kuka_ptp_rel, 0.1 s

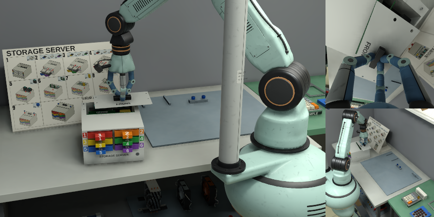R joints -36 31 94 -3 52 54, 433 309 164, 0 0 -100, 96 -28 0, 10, tips 0 -21 147, 8 5 144, -5 5 144. Torso joints 317. Base. Camera -859 803 763, 81 -41 -43, -44 -90 2

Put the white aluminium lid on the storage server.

PTP_REL {A1 -0.15, A2 0.47, A3 -0.70, A4 0.28, A5 0.30, A6 -0.03}
GRIP(0.0)
